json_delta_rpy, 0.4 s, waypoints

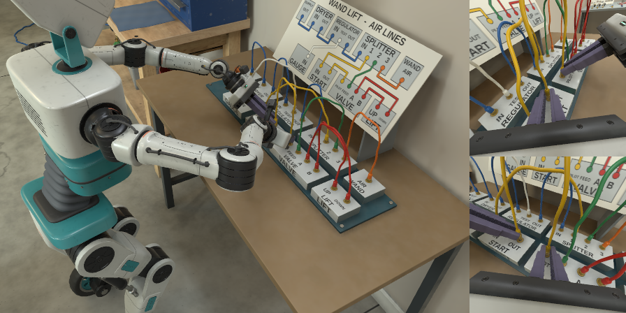R 609 -303 876, 77 14 -62, 18 -98 0, 12. L 636 -199 876, 32 -75 -58, -92 -39 -1, 12. Base. Camera -255 -1030 1783, 49 57 -67, 76 -65 0

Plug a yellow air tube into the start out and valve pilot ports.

{"right": {"position": {"x": -2.6, "y": -3.0, "z": -28.0}, "rotation": {"roll": 0.0, "pitch": 2.9, "yaw": -0.3}, "grip": 0.00}, "left": {"position": {"x": -1.5, "y": 1.3, "z": -30.0}, "rotation": {"roll": 2.4, "pitch": 1.1, "yaw": -0.3}, "grip": 0.00}}
